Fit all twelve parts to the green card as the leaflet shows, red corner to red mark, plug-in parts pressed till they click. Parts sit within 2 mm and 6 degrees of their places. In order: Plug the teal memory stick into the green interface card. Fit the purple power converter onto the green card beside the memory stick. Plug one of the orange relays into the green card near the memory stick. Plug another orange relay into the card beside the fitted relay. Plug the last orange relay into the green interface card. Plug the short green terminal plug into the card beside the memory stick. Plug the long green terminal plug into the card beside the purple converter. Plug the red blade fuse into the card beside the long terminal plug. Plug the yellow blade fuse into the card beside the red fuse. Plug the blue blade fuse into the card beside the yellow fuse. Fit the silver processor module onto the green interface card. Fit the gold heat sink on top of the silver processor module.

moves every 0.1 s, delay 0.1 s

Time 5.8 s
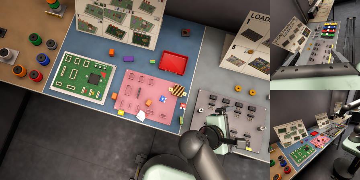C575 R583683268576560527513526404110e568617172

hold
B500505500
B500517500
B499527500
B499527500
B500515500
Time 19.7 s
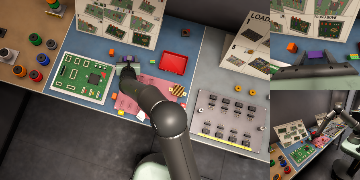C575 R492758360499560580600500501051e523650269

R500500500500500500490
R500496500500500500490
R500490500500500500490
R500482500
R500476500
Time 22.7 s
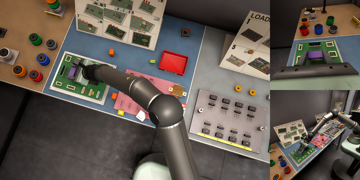C575 R424750337424560523529500596049e523659276

R500502500501500500500
R499504500501499500500
R499505500
R500505500
R501506500
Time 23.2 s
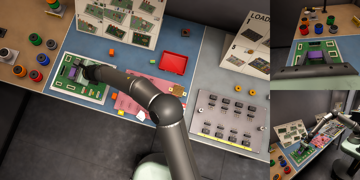C575 R423751337424560523528499596049e523661277

R500509500
R500509500
R500512500
R500513500
hold
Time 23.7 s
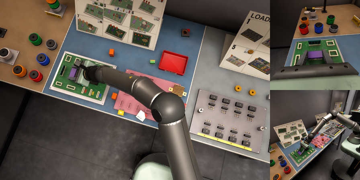C575 R424752337423559523528499596050e525663279

hold
R500504500
R500498500
R500496500
hold
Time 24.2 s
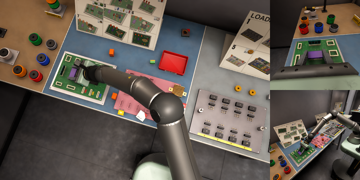C575 R424753337423560523528500596049e524662278

hold
R500496500500500500510
hold
hold
R500501499500500499500
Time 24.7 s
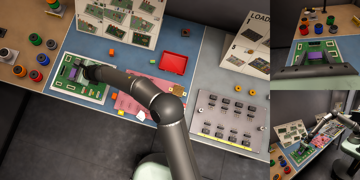C575 R424751337423560523529500596059e524661277

R500501500
R500496500
R502491501
R511485506500498500500
R521482513500497500483
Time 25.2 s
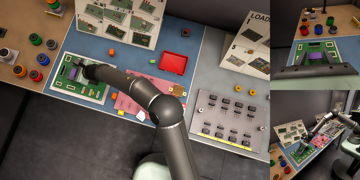C575 R424748337423560523528500596059e523659276

R531487519500497500500
R537493523500496501500
R540498526500496501500
R540500526500496500500
R540500525500496500500
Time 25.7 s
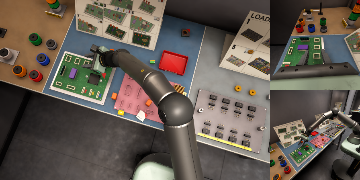C575 R443743349422560518521499598042e529657276

R540501525499497501500
R540503525499497501500
R538505524500496501500
R530510518500496501500
R520514512500497500500
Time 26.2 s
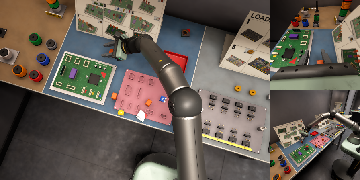C575 R465745363420559511514500599042e538664282

R509510506
hold
hold
hold
R499509500
R499517500
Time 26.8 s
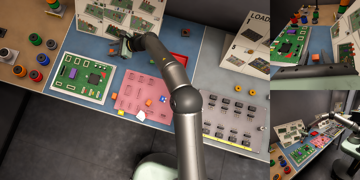C575 R469748365420559510512500599042e540668285

R499520501
R500517500
R500513500
R500509500
hold
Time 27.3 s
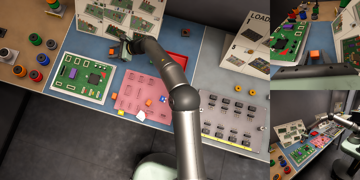C575 R468757365420559510512500599042e540674287

hold
hold
R500500500500500500460
R500500500500500500460
R500500500500500500466
hold
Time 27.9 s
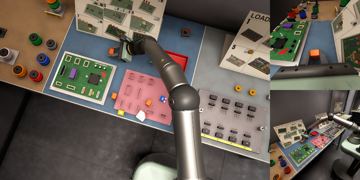C575 R468758365420559510512500599027e540675287

R500497500
R500490500
R500482500
R500475500
R500479499
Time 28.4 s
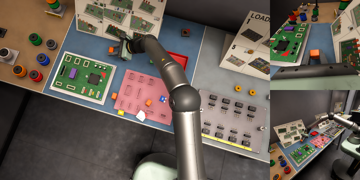C575 R468753365420559510513500599027e540672286

R500489500
hold
hold
hold
R489490498500502500500
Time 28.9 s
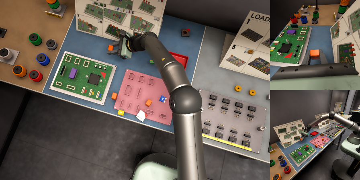C575 R468748365420559510512500599027e539669285

R476481496500503500500
R463483494500504500500
R456492494500504500500
R452497493501504500500e478501496
R452499493501504500500
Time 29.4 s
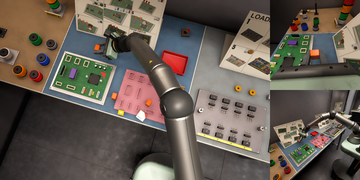C575 R451742363420559515518500598027e532665281

R453500493500504500500
R452500493500504500500
R452501493500504500500
R455504494500504501500
R465510495501504501500
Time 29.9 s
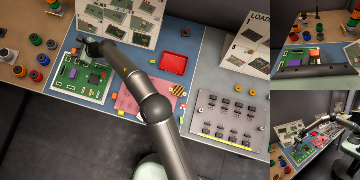C575 R424742359422559520526500597027e516668279

R477515497500503500500
R488515499500502500500
R497514500
R501507500
hold
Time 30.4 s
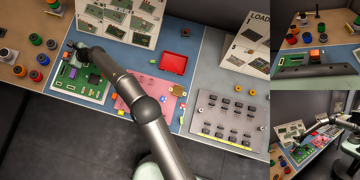C575 R415750358422558524530500596027e509675278

hold
R500502499
R500504499
R500505500
R500505500
R500508500
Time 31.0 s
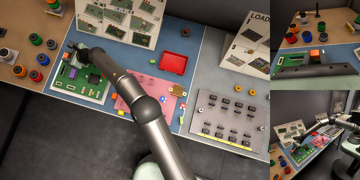C575 R415751357422558524529500596027e509676279

R500511500
R500515500
R500517500
R500515500
hold
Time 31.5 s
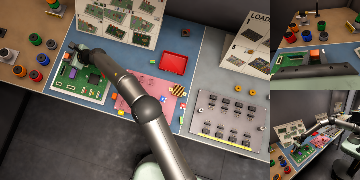C575 R415752357422557524530500596027e510677279

hold
R500508500
R500502500499500499510
R500501500499500499509
hold
hold
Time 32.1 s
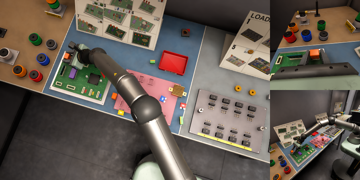C575 R415753358422558524530501595036e509677279

R500496500
R500483500
R501470499500501499500
R509471494502506495500
R518481487503512491500
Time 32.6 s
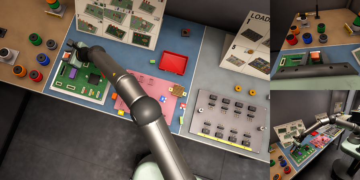C575 R416746357423559524530500595036e509672277

R526490481501516489500
R532497477498518488500
R535500475498520489500
R536500474499521492500
R536501475501523495500
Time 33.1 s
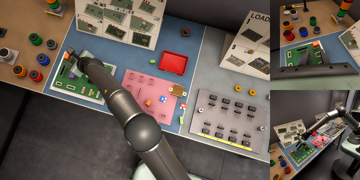C575 R430740347446571545556491582036e505649258

R536501475502524497500
R535501473501525501500
R536501473500526506500
R537501474500528508500e508484481
R536502474501529509500e502487478
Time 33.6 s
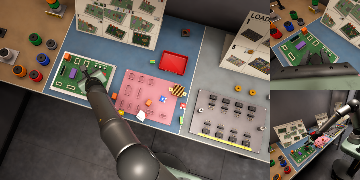C575 R450740332471571564587492549036e503636239

R534503472503529507500e498491480
R536505474503529505500e496495482
R535509473503528502500e492500487
R533514474503526499500e487505492
R526519482503525497500
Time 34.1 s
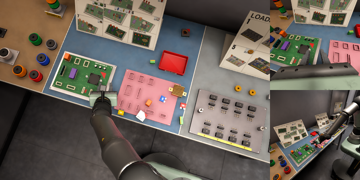C575 R469741318501565576600503496036e503632229

R516520489503522497500
R507514494502513498500
R502505498501505499500
R500500500
hold
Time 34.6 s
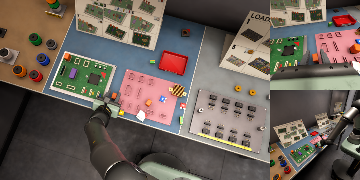C575 R477748312526561575594500466036e495637230

R500502500
R500509500499497500500
R499516500499494500500
R500519500500496500500
R499518500
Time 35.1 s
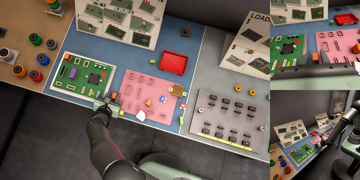C575 R477752312523562575595500470036e493639231

R499513500
R500508500
R500504500
hold
hold
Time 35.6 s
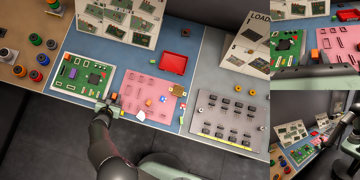C575 R477759312523562575596500471036e489643232

R500500500500500500464
hold
hold
hold
R500499500
R500493500
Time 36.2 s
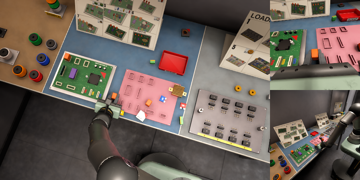C575 R477759312523562575596500471020e489643232

R500486500
R500478500
R500475500
R501484500
R501495500
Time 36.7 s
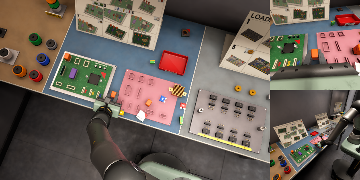C575 R477750312522562575596500471020e495637230

R500500500
hold
R498499501
R491490508
R483481516
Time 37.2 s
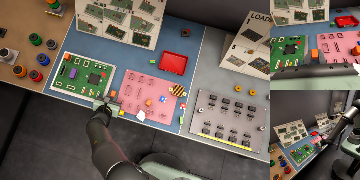C575 R476748312523562575596500471020e496636230

R475484525
R468492531
R465497533
R465499533
R465500533
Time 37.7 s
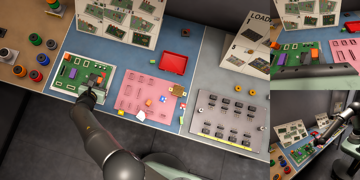C575 R460742328523562575596500471020e493641236

R464500533
R465499533
R465500533
R465502533
R466505532
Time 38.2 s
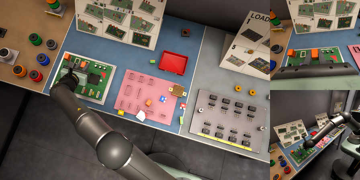C575 R441742346523562575596500471020e486658249

R474510525
R483515517
R491515508
R497514502
R499507500
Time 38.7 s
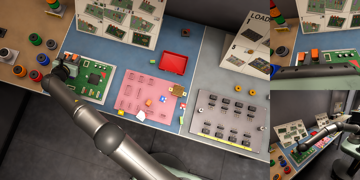C575 R431749356523562575596500471020e481678257

hold
R500500500
hold
hold
R500501500500500499500
R500503500
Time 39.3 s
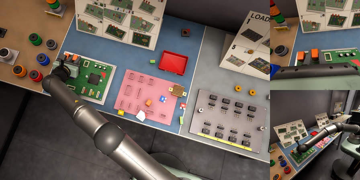C575 R430750356523562575596500471020e480679257

R500505500
R500505500
R500507500
R500510500
R500514500
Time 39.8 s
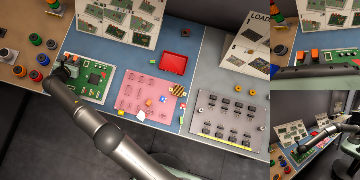C575 R430751356523561576596500471020e480681257

R500518500
R500519500
R500514500498501500500
hold
hold
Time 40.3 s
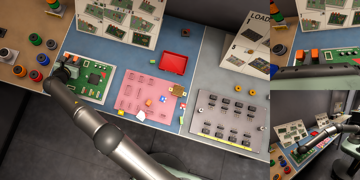C575 R430753356523561576596500471020e479682257

R500507500
R500502500499500500510
R500501500499500500509
hold
hold
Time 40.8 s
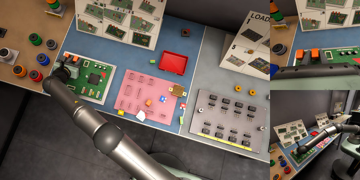C575 R430753356523562575596499471029e479682257

R500498500
R500491500
R500484500
R500481500
R502480499
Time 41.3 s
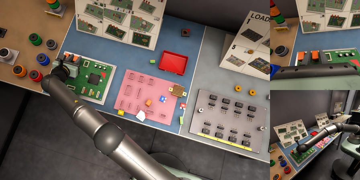C575 R430748356524562575596499471029e480680257

R512480493500502500500
R524482485500503500506
R534488479499504500500
R541495476499504500500
R544499474499504500500
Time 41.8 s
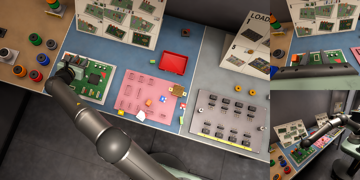C575 R442739349527562574594499466035e485664252

R544500473499505500500
R544500473499505500500
R544500474499504500500
R544500474500504500500
R545501474500505500500
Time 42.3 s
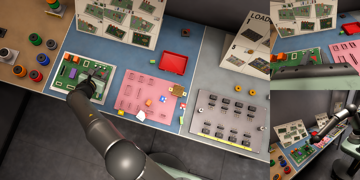C575 R467739334532563571592500460035e494645243

R544501473499505500500e514479483
R544500473499504500500e515481483
R543500474499504500500e517482485
R544500474499505500500
R544501473500505500500
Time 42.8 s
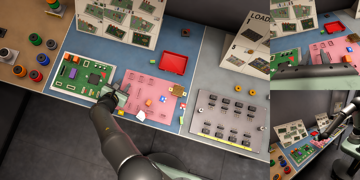C575 R492739319537564568588500453035e503633233

R544501473500504500500
R543504474499504500500
R541509476499505500500
R531515482500505500500
R520518488500504500500
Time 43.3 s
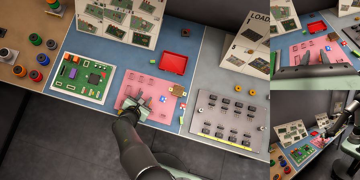C575 R515742305542564565584500446035e512626228

R509513494
R503504498
hold
hold
R499509500
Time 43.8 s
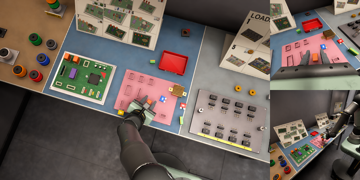C575 R519746303543564564582500443035e510628229

R499518500
R499520501e482513509
R500517500
R500513499
R500508500
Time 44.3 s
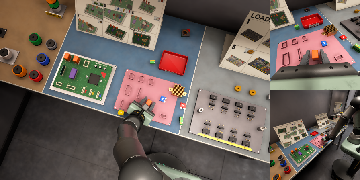C575 R518755303543564563582500443035e503633233

R500503500
R500501500
hold
hold
R500500500499500500465
hold
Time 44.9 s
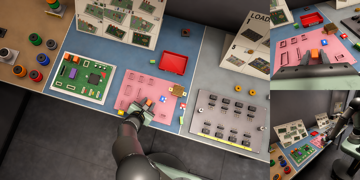C575 R518756303543564563582500443034e502634234

hold
hold
R500499500
R500493500
R500486500
R500479500
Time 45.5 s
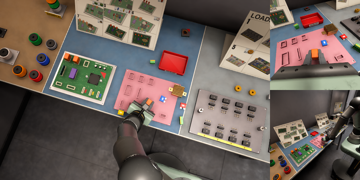C575 R518754303543565563583500444020e503633234

R501476500
R501484500
R500495500
hold
hold
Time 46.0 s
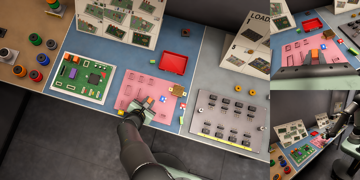C575 R518746303543565563582500443020e510628229

R488491507500498500500
R475484516500496500500
R466487522500496500500
R461494526500496500500
R458499527500495500500
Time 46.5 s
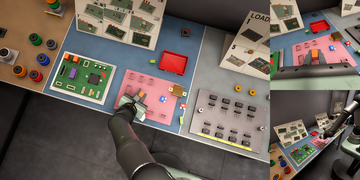C575 R507742311540565565585500448020e510628229

R457500528501495500500e481515511
R457500528501495500500e481517511
R457500527500495500500e484517513
R458500527500495500500e485518514
R458500528500496501500
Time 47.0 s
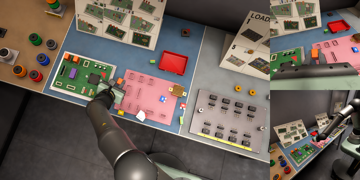C575 R483741326535564568589499455020e500636236

R457500528501496501500
R457499528501495500500
R457499527501495500500
R458500527500495500500
R458502528500495500500
